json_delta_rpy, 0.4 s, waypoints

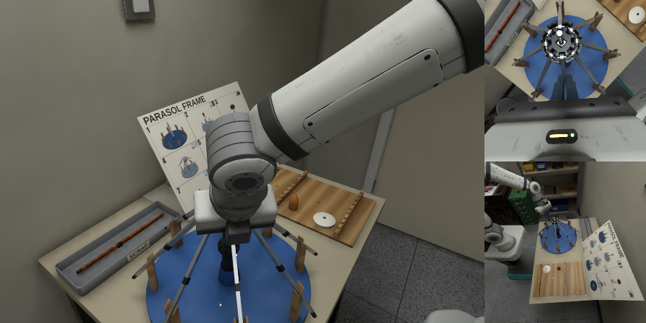R 463 135 177, 30 -26 -92, -64 -77 1, 5. Base. Camera 208 404 537, 57 -65 -50, -75 -66 1

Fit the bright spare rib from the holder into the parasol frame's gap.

{"arm": {"position": {"x": -0.4, "y": -0.2, "z": -9.8}, "grip": 0.00}, "base": {"forward": 0.1, "left": 0.0, "turn_left": 0.0}}
